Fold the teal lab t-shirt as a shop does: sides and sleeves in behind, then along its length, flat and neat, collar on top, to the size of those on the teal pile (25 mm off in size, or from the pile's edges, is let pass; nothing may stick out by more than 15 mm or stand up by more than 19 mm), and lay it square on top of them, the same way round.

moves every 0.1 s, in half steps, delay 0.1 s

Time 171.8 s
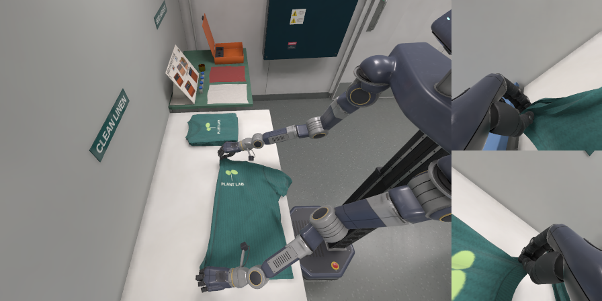C551 R484739430453588501412453502000t515553619i522555625m503556625r487551622l472553610e608685431 L465734280449586501586551498000t515456622i518440626m504441626r487448622l472447609e580674309

B522500499
B512500500
hold
hold
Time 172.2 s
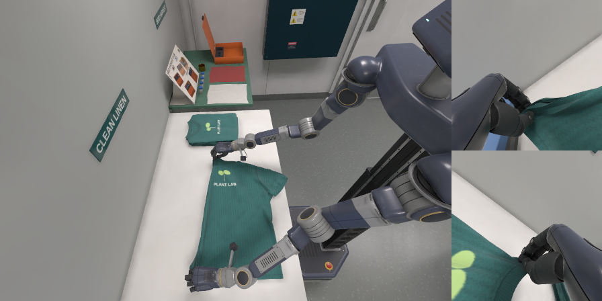C551 R475739430453588501412453502000t515553619i522555625m503556625r487551622l472553610e599685431 L457734281449586501586551498000t515456622i518440626m504441626r487448622l472447609e570675310

hold
hold
hold
hold
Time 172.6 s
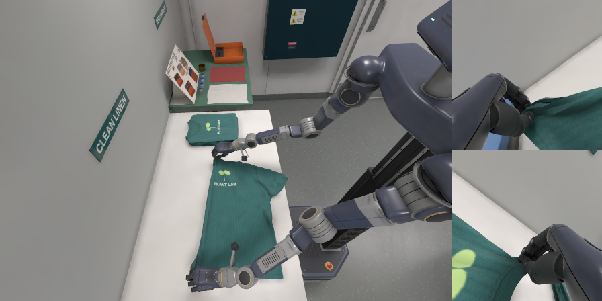C551 R476738430453588501412453502000t515553619i522555625m503556625r487551622l472553610e598685431 L458734281448586501586552498000t515456622i518440626m504441626r487448622l472447609e570674309

hold
R503496500500500500500
hold
hold
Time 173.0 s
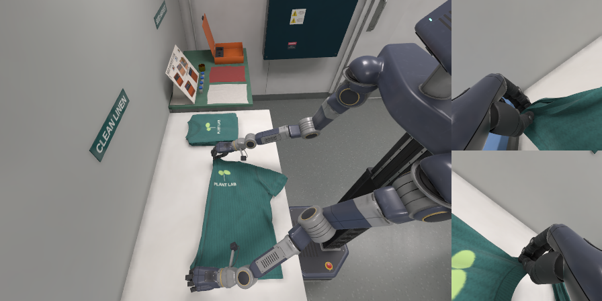C551 R476739430453588501412453502000t515553619i522555625m503556625r487551622l472553610e598685431 L458734281449586501586551498000t515456622i518440626m504441626r487448622l472447609e570674309

hold
R497506500 L500508500
R494512499 L499520498
R494514499 L500524497
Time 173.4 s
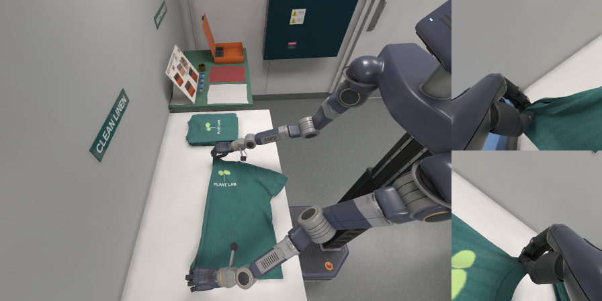C551 R475740430453588501412453502000t515553619i522555625m503556625r487551622l472553610e597684431 L457736281449586501586551498000t515456622i518440626m504441626r487448622l472447609e569674309

R496514498500498500500 L500522500
R496514498 L502522499500498500500
R496516501 L502522499
R494516499 L502524499
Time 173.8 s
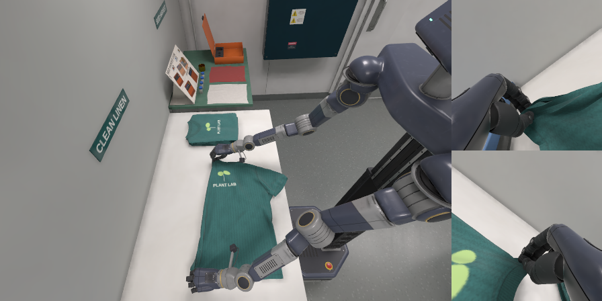C551 R474743430453588501412453501000t515553619i522555625m503556625r487551622l472553610e594682434 L457741280449586500586551499000t515456622i518440626m504441626r487448622l472447609e566671305

R496512501 L500520500
Rt503508496i498489495m501494497r500501500l500501500 Lt503483493i502516495m500507497r500499500l500498500
R502500499t501493502i499498499m501499499r500506500l500505500 Lt501498499i502507497m500503498r500495500l500494500
R503498500t501483505i499503500m501502500r500507500l500508500 Lt500508502i502501499m500500499r500493500
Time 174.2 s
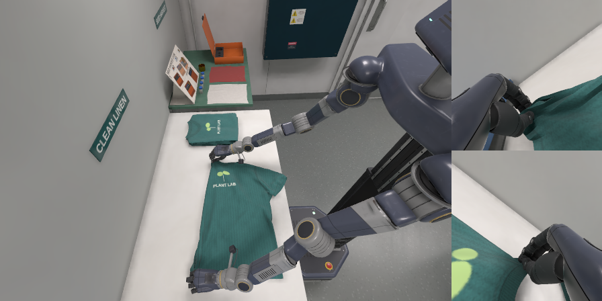C551 R473746430453588501412453501000t515552619i521556625m503556625r487552622l472554610e590680436 L456745280449586500586551499001t516457623i521441626m504441626r487447621l472445609e562668297

Rt500481505i500503500m501503500r500507500 L505494504t499509502r500493500l500494500
Rt501480505m501503500l500505500 Lt499509502m500499500r500496500
Rt500488502i500504500m500504500r500505500l500505500 Lt500508501i500497500m500497501r500496500l500495500
R502496499t500496500 Lt500504500
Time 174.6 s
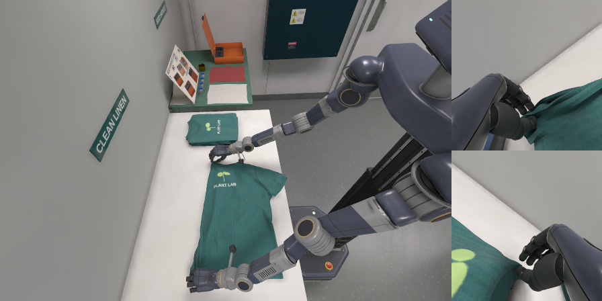C551 R473746430453588501412453501011t515533624i521559625m504559625r487559622l472561610e590680436 L456745281449586500586551499010t515466625i521441625m504441625r487440621l472439609e562668298

L504496499t500501499
Rt500502500 Lt500499500m500499500
Rt500499500i500503500m500502500r500503500l500502500 Lt500502500i500497500m500497500r500497500l500498500
hold
L504494499t500502500i500498500
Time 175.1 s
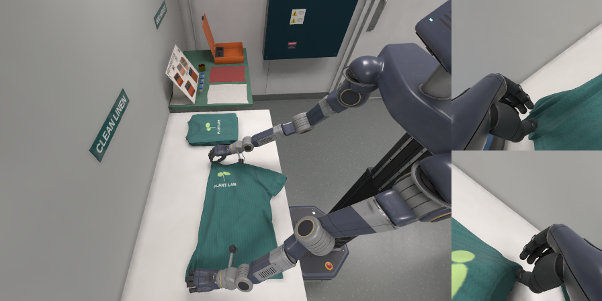C551 R472745430453588501412453501016t515531624i521562625m504562625r487563622l472565610e590680436 L456745280449586500586551499015t515468624i521438625m504438625r487438621l472435609e563668298

hold
Rt500497500i500503500m500503500r500502500l500503500 Lt500502500i500498500m500497500r500498500l500497500
R503496500
Lt500502500
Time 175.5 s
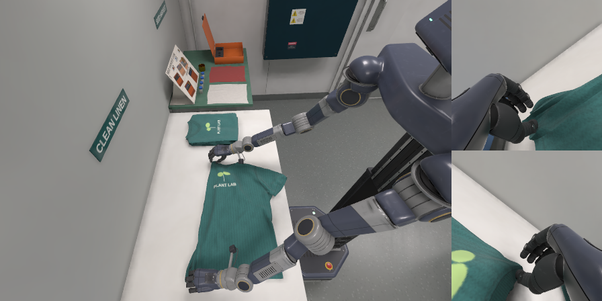C551 R473745430453588501412453501020t515530624i521564625m504564625r487565622l472567610e590680436 L456745280449586500586551499020t515471624i521436625m504436626r487435621l472434609e563668299

hold
Rt500497500i500503500m500503500r500503500l500503500 L503494500t500504500i500497500m500497500r500497500l500497500
R503494498 L504492502
R504492499499498498500t500496500i500504500m500504500r500505500l500504500 L506492501t500504500i500496500m500497500r500496500l500496500
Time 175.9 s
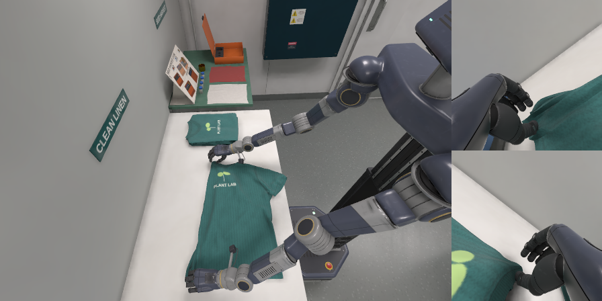C551 R473745430453588501412453501025t515527624i521567625m504567625r487567622l472569610e591680436 L456744280449586501586551499025t515473624i521434625m504433626r487433622l472431609e563668299

R504490502t500496500i500504500m500504500r500504500l500504500 L507490500t500504500i500496500m500496500r500496500l500496500
R503490500t500495500i500504500m500504500r500504500l500504500 L506488501500500497500i500496500r500496500l500496500
R504492499502500499500t500495500i500505500m500505500r500505500l500505500 L506490501t501505500i500495500m500495500r500495500l500495500
R504490499500500497500t500496500 L506488498
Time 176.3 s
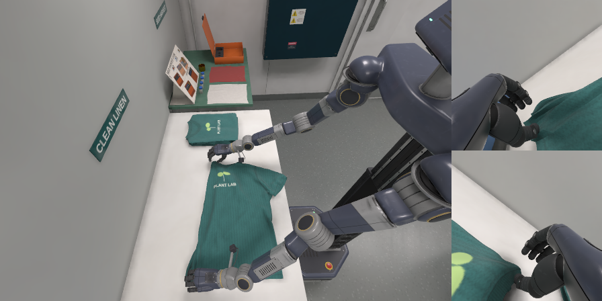C551 R473744430454589500411454501035t515522624i521572625m504572625r487572622l472574610e591681437 L457743281450586501586550499034t514478624i521429625m504428626r487428622l472426609e564670302

R509476496 L514476499499500496500t500504500i500497500m500497500r500497500
R516462498500500497500t500498500m500501500l501502500 L522460503500500493500t500502500l501499500
R524454499501500494500m500501500 L529444505501500492500l501499500
R528448501500500493500i500501500r500501500 L536438505502500489500t500501500i500499500m500499500r500499500l500499500e537522539
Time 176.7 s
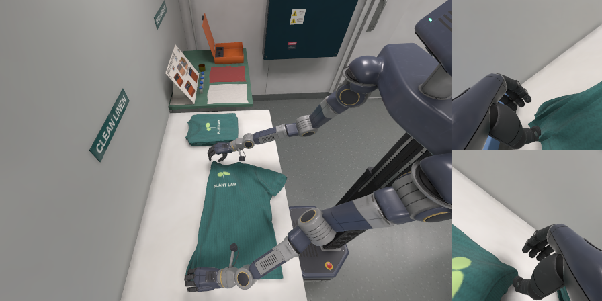C551 R475739430456590500410456500042t515518624i521576625m504575625r487576622l472578610e596684432 L459738281453588500588547498042t515482624i521425625m504424626r487424622l472422609e570675308

R531448501500500493500 L542442503500498487500l500499500
R534452502501502492500t500499500m500501500 L547450502502498486500t500501500i500499500l500499500
R540460500500502490500 L552462503502498486500
R544466499500500490500i500501500r500501500l500501500 L558472501501498484500t500501500i500499500m500499500r500499500l500499500
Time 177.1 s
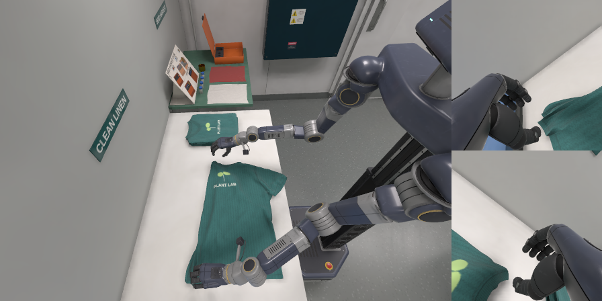C551 R481728430461592501408461501044t515518624i521576625m504576625r487577622l473579610e603687426 L468726282461592500592539499044t515483624i521424625m504424626r487423622l472421609e579680316

R550472500500498490500 L564478502501500484500
R553478500499498488500t500499500m500501500 L568482501502500486500t500501500i500499500l500499500
R556480500500500487500 L572486503502500486500
R557482499500500487500i500501500r500501500l500501500 L575488503501500484500t500501500i500499500m500499499r500499500l500499500
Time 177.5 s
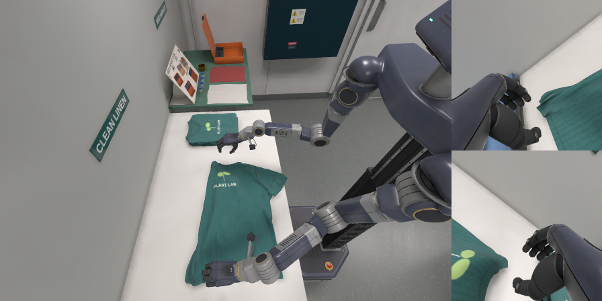C551 R494722430470595500405470501046t515517624i521577625m504577625r487578622l473580610e612689419 L484720282472596500596528499046t515483624i521423625m504423626r487422622l472420609e591685318

R560484500499500486500 L578488503502500486500
R563486500499500486500t501499500m500501500 L580490502500500487500t500501500m500499500l500499500e556514490
R564488502500500487500 L581494501500502487500
R564490502500500487500t500499500i500501500r500501500l500501500 L581496501502502486500t500501500i500499500r500499500l500499500
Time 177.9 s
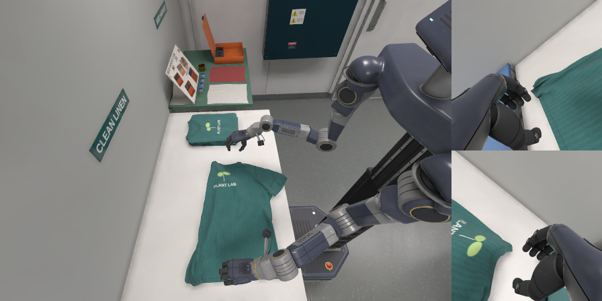C551 R506719430478598500402478501047t515516624i521578625m504578625r487578622l473581610e616690414 L499718283481598499598519500047t515484624i521422625m504422625r487422622l472419609e601688317

R561492501499500486500t500499500 L580496502503500488500
R558496501499500486500t500499500m500501500 L575498503503500490500t500501500m500499500l500499500
R557498502500500487500 L570500502501500492500
R551498501500500490500 L564500502501500492500
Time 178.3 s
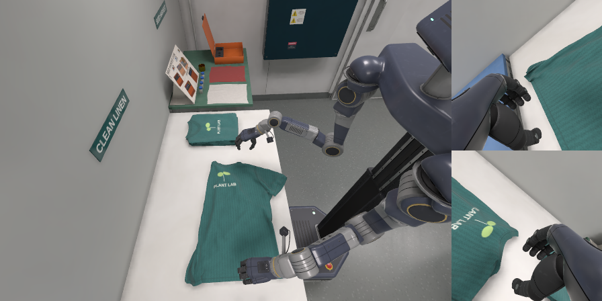C551 R519717430488599500401488501049t515515624i521579625m504579625r487579622l473581610e621689406 L517717284489599500599511499049t515485624i521421625m504421625r487421622l472419609e618690308

R531498501500500493500 L541500501501500494500
hold
R501500502 L501500502
hold
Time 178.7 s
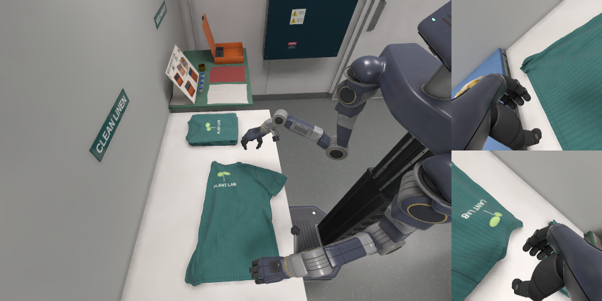C551 R527717431493600500400493501049t515515624i521579625m504579625r487579622l473581610e623689402 L526717284493600500600507499049t515485624i521421625m504421625r487421621l472418609e627689301

hold
L503508500
L501520502
L498530504500500497500
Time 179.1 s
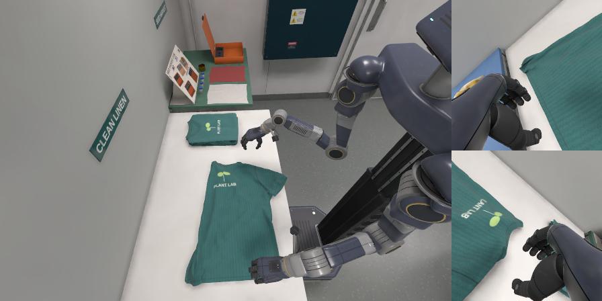C551 R527717431493600500400493501049t515515624i521579625m504579625r487579622l473581610e623689402 L525718284493600500600507499049t515485624i521421625m504421625r487421621l472418609e627689301

L495534506
L495538506
L496540505499500498500
L498542504
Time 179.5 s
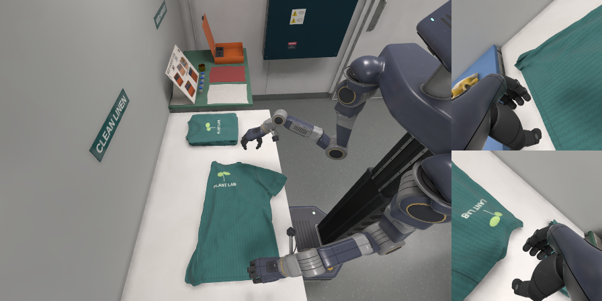C551 R527717431493600500400493501049t515515624i521579625m504579625r487579622l473581610e623689402 L524726285494600500600506499050t515485624i521421625m504421625r487421621l472418609e627689301

L498544504499500498500
L500546503
L500544503502500499500
L500544503
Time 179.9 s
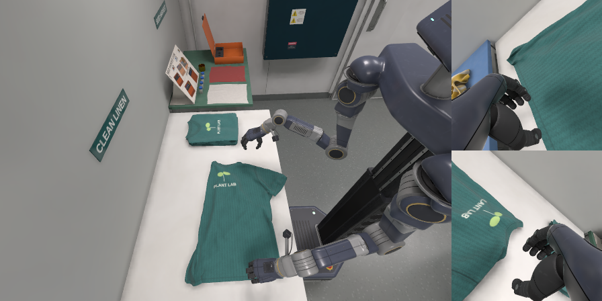C551 R527717431493600500400493501049t515515624i521579625m504579625r487579622l473581610e623689402 L523736286496600500600504499050t515485624i521421625m504421625r487421621l472418609e627689301

L500542503500500500500
L501540502
L500538500500500500500
L500534500
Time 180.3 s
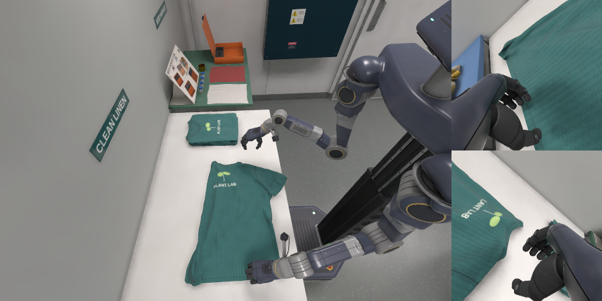C551 R527717431493600500400493501049t515515624i521579625m504579625r487579622l473581610e623689402 L523746286497600500600503499050t515485624i521421625m504421625r487421621l472418609e626689301

L501528502
L503518500
hold
hold
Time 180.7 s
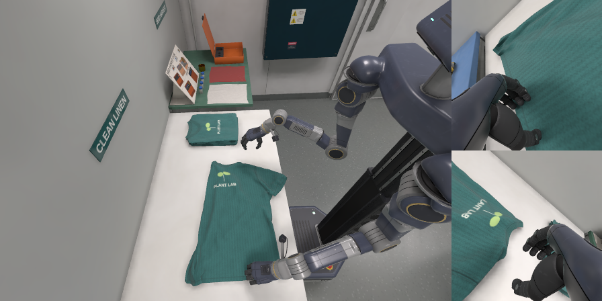C551 R527717431493600500400493501049t515515624i521579625m504579625r487579622l473581610e623689402 L523751286497600500600503499050t514486624i521421625m504421625r487421621l472418609e625689302

hold
Lt501498500i500502500m500502500r500501500l500502500
L503506500500500500500t501494500r500505500l500506500
Lt501487499i500506500m500503500
Lt502481497i500508499m500504499r500505500
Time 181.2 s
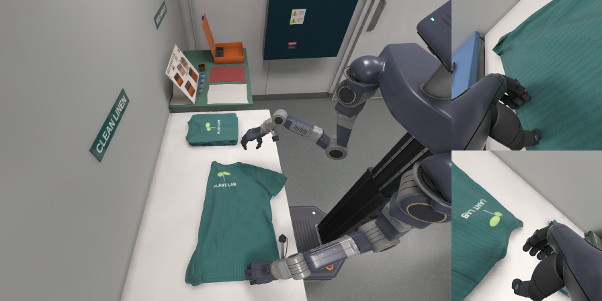C551 R527717431493600500400493501049t515515624i521579625m504579625r487579622l473581610e623689402 L523751286497600500600503499049t514486624i521422625m504422625r487422622l472420609e624689303

Lt502483497i500508499m500505499r500504500l500503500
L502504499t501488498i500507499m500506499r500505500l500505500
Lt500498500i500504500r500505500l500505500
Lt499503501i500502500r500505500l500505500
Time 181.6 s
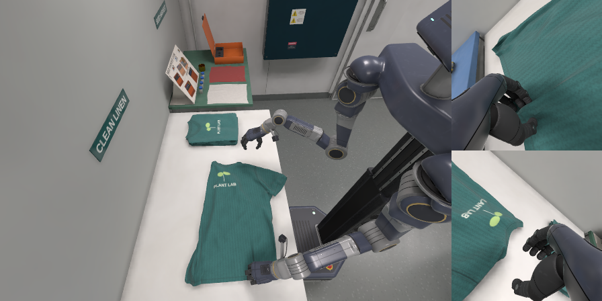C551 R527717431493600500400493501049t515515624i521579625m504579625r487579622l473581610e623689402 L523752287497600500600503499024t516467621i521431624m504427624r487428622l472426609e624689303

Lt499505502m500502501r500504500l500504500
Lt499505502
Lt500505502i500499501r501500500l500501500
L504504499t500507501i500497501m500499500r500496500l500496500
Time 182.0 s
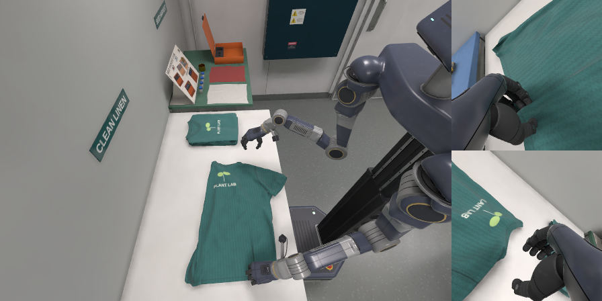C551 R527717431493600500400493501049t515515624i521579625m504579625r487579622l473581610e623689402 L523752286497600500600503499023t516469623i521432624m504430625r487434622l472432609e624689303

Lt499510501i500495501m500497500r500493500l500493500
hold
Lt499510501i500496500m500497500r500496500
Lt500507501i500499500m500500501r500501500l500501500
